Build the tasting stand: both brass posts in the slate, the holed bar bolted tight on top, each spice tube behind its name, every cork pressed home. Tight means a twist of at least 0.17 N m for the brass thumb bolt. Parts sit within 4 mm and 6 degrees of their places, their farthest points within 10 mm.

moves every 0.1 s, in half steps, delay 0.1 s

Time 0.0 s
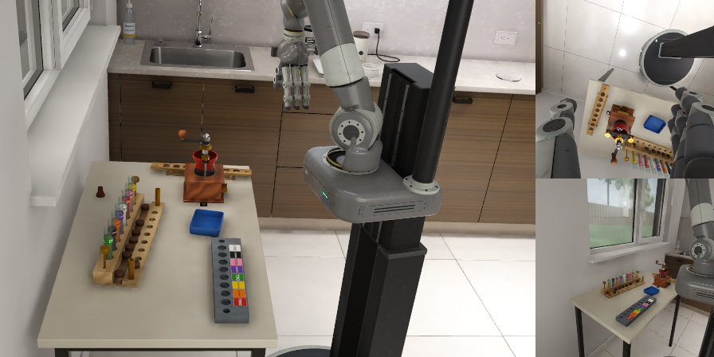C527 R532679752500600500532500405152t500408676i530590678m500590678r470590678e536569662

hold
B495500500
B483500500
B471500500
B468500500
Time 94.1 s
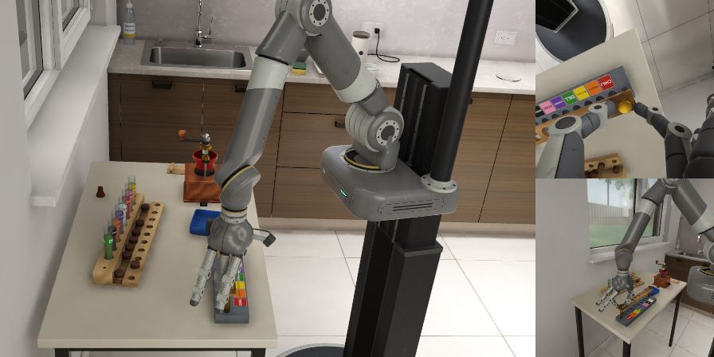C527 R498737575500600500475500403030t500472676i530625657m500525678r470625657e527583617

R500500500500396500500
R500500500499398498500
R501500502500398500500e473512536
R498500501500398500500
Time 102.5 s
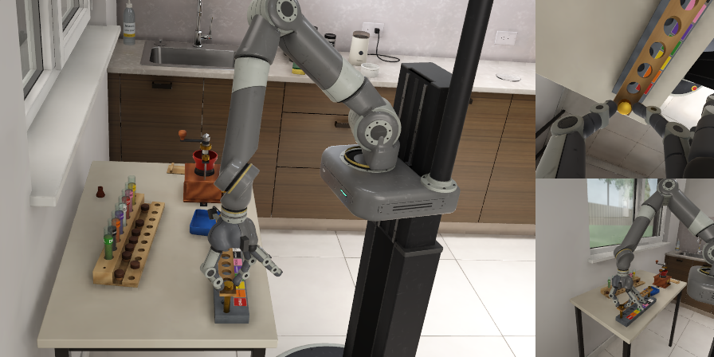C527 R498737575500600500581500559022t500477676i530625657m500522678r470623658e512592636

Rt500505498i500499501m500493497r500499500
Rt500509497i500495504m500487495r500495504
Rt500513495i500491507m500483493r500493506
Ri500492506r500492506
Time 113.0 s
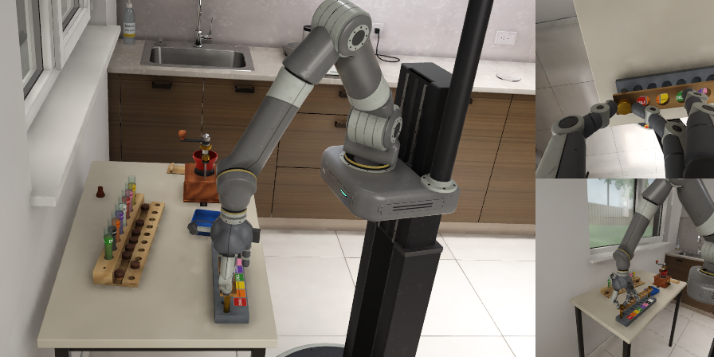C527 R498738575500600500510500599023t500476676i530599675m500521678r470595676e546584592

R500500500t500495499i500514491r500516492
Rt500497500i500515491r500517490
Ri500514490r500516489
Ri500512490r500514490
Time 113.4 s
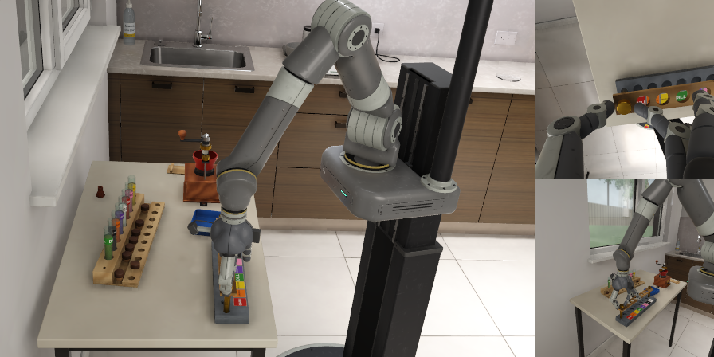C527 R498738575500600500510500599031t500471676i530613666m500526678r470611667e546584592

Ri500509492
Ri500506495r500506495
hold
Rr500502498
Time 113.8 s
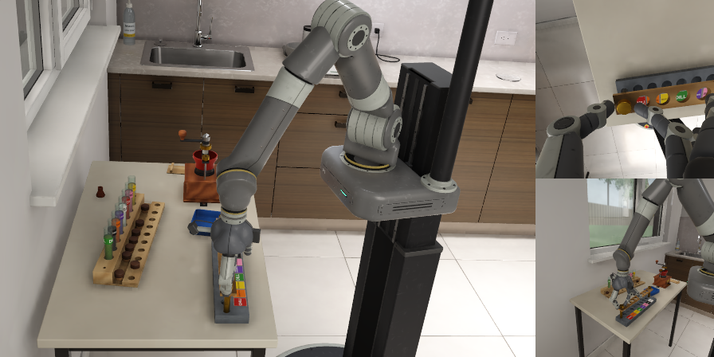C527 R498738575500600500510500599031t500471676i530624657m500526678r470623658e546584592

hold
R500490506500498500500
R499472514500494500500
R498462525500480500500
R495466541500456500500
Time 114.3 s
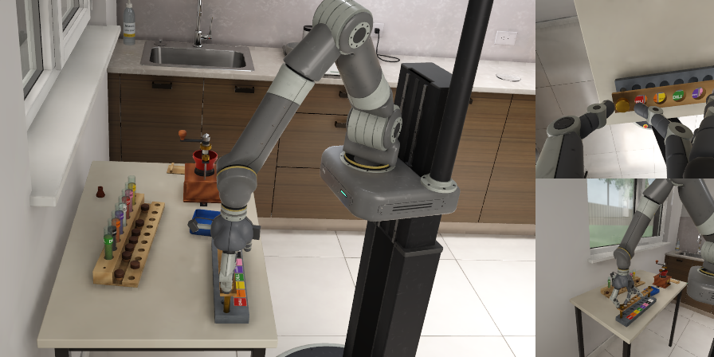C527 R498735577500600500508500600031t500471676i530624657m500526678r470624657e547582594

R495476546500440500500
R495484541500436500500
R497490534500436500500
R496492529502434499500
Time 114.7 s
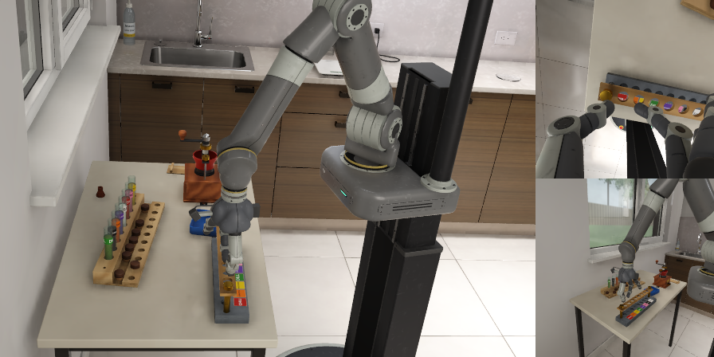C527 R497729586499600500462500592032t500471676i530624657m500526678r470624657e546576607

R496494532502434499500
R496494532500436500500
R499496533500436500500
R497496531500436500500
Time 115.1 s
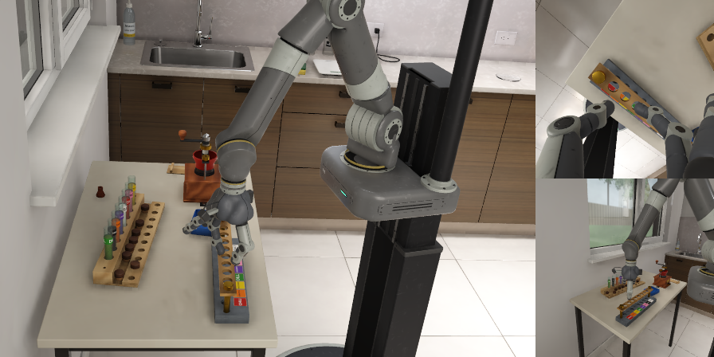C527 R496728592500600500426500567032t500471676i530624657m500526678r470624657e544574613

R496496532500436500500
R496496532502434499500
R499498533502434499500
R497500531500436500500
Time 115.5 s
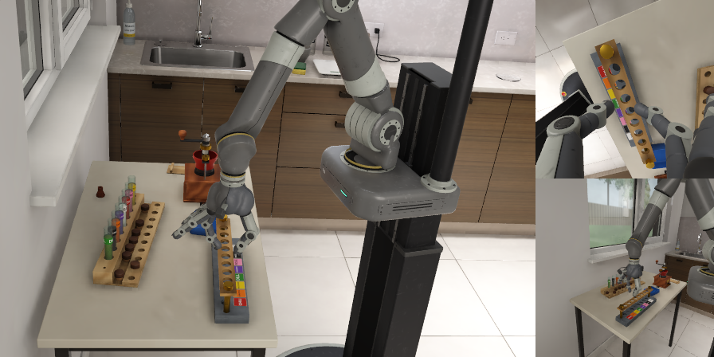C527 R495727600500600500403500522032t500471676i530624657m500526678r470624657e541573620

R496498532500436500500
R497498534500434500500
R497498534500434500500
R496500532500436500500
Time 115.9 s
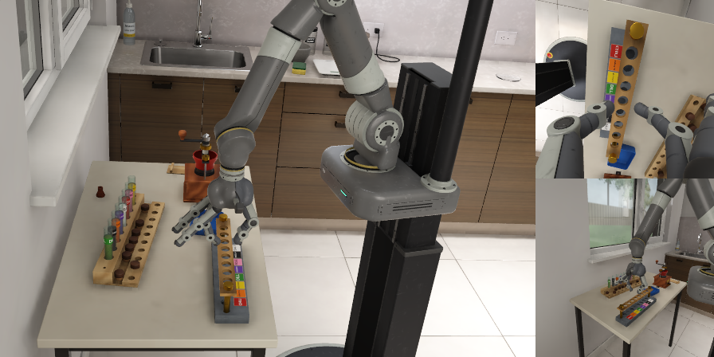C527 R495727607500600500404500472032t500471676i530624657m500526678r470624657e539572628

R497500531502436499500
R497500531502436499500
R496500532500436500500
R497500534500434500500
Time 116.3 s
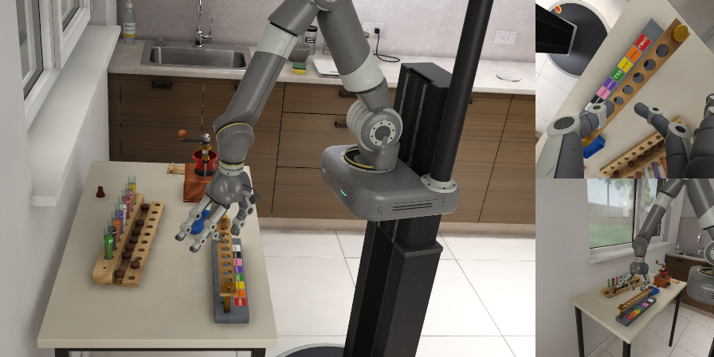C527 R494726614500600500429500429032t500471676i530624657m500526678r470624657e538571635

R497500534500434500500
R496500532500436500500
R497502531500436500500
R497502531500436500500
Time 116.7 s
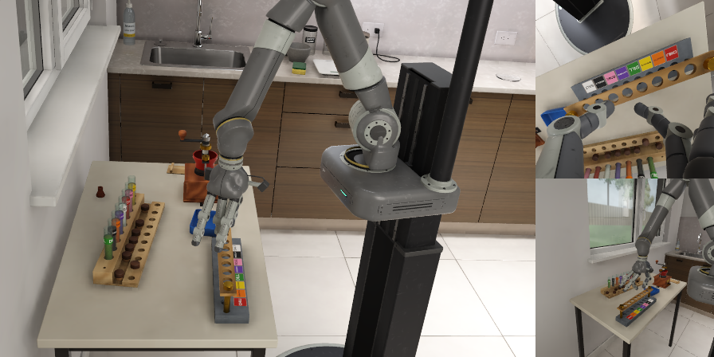C527 R493726621500600500473500404032t500471676i530624657m500526678r470624657e537571643

R496500532500436500500e495504541
R497500534500434500500
R497502534500434500500
R497502531501436502500
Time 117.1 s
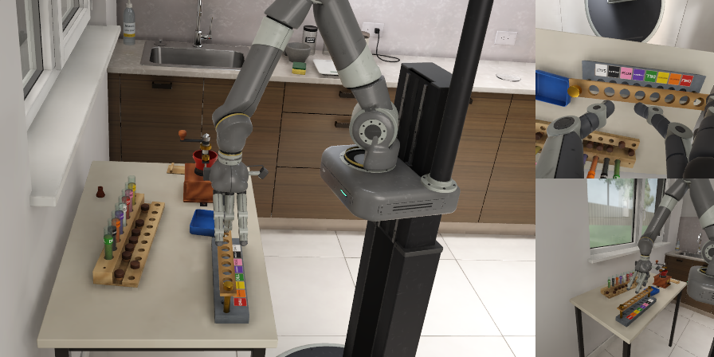C527 R493727628500600500523500403032t500471676i530624657m500526678r470624657e536572651

R497502531501436502500
R497502531502436499500
R496502532502436499500
R494502534500434500500
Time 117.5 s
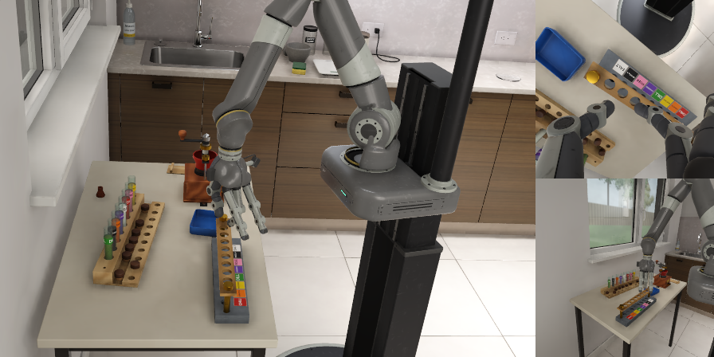C527 R492727635500600500567500426032t500471676i530624657m500526678r470624657e536573659

R497502534500434500500
R499502533500436500500
R497506537500436500500
R493508545500436500500
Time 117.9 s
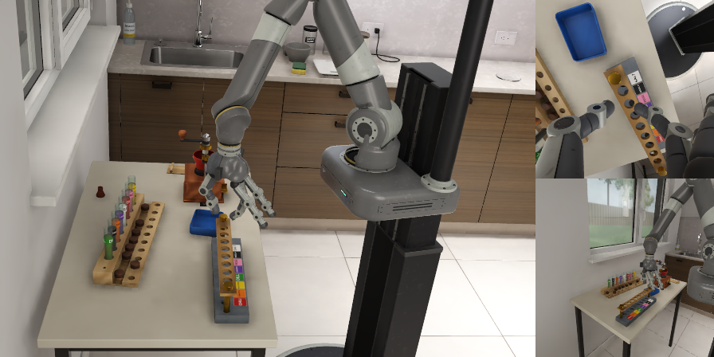C527 R491728643500600500595500468032t500471676i530624657m500526678r470624657e537574667

R495512546500448500500
R498518541500468500500
R499518527501486502500
hold
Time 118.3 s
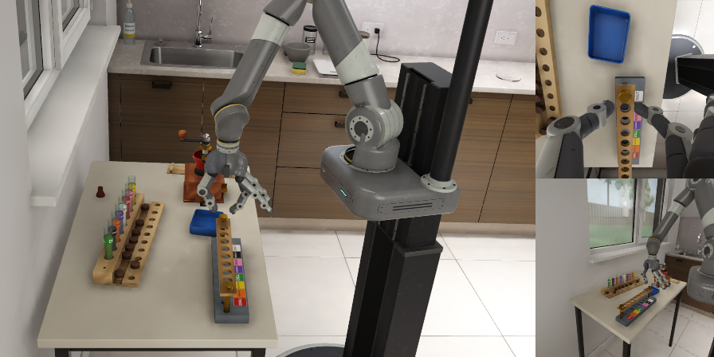C527 R490731652500600500600500507032t500471676i530624657m500526678r470624657e537578676

R498500501
hold
hold
R500510500
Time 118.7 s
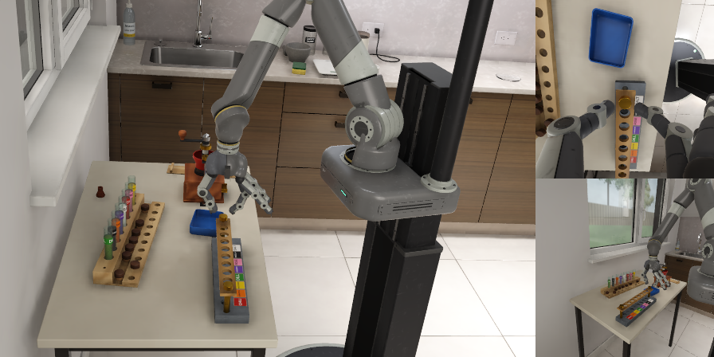C527 R490732654500600500600500508032t500471676i530624657m500526678r470624657e536578676

R502520499
R502520499499500498500
R499518498t500504500m500496500
R500516500t500510500m500495500
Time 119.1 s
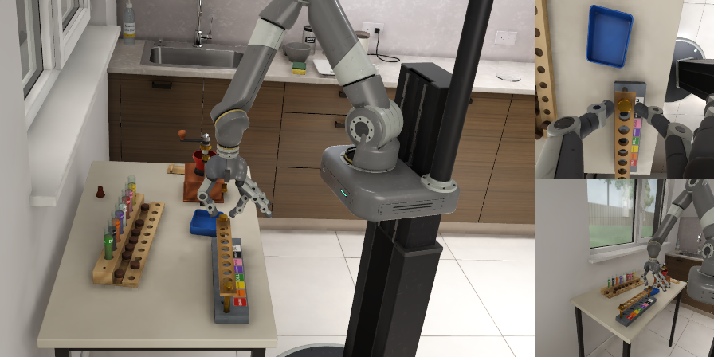C527 R490735653500600500600500508032t500471676i530624657m500526678r470624657e533580677

R502514499t500505500m500495500
Rt500505500m500495500
Rt500502499m500497499
Rt500506498i500496503m500491497r500496503
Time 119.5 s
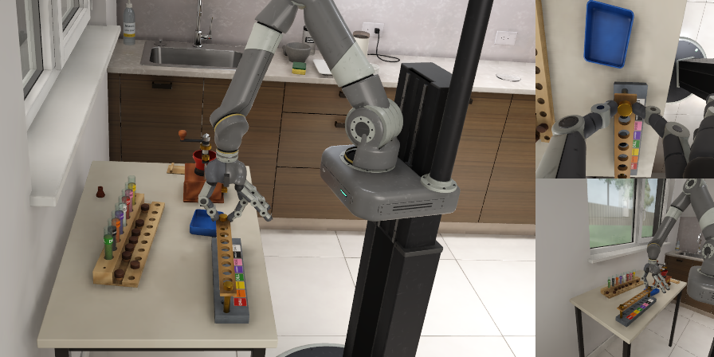C527 R490738653500600500600500508021t500477676i530624657m500521678r470624657e531581677

Rt500510496i500493506m500485494r500493506
Rt500512496i500492506m500483494r500492506
Ri500492506m500483494r500492506
R500500500500504500500i500492506r500492506
